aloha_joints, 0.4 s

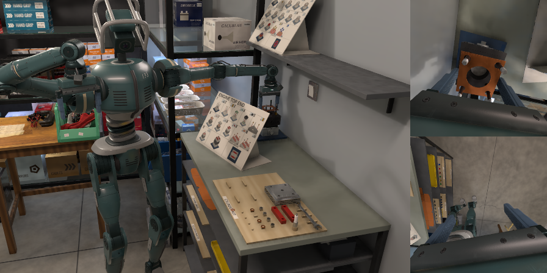R joints 136 63 -102 108 -60 111 -131, 359 -298 418, 0 0 -100, 0 -100 0, 110. L joints 105 101 -103 38 87 -89 -81, 140 811 170, 1 0 -100, -33 -95 0, 87. Torso joints 483. Base. Camera 1566 -636 842, -75 53 -40, 57 82 1
[1.825, 1.755, -1.790, 0.671, 1.523, -1.552, -1.412, 0.79, 2.379, 1.093, -1.788, 1.887, -1.050, 1.930, -2.291, 1.00, 0.483, 0.000, 0.000, 0.000]

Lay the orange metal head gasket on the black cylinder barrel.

[1.826, 1.754, -1.824, 0.668, 1.550, -1.532, -1.414, 0.77, 2.379, 1.093, -1.788, 1.887, -1.050, 1.930, -2.292, 1.00, 0.483, 0.000, 0.000, 0.000]
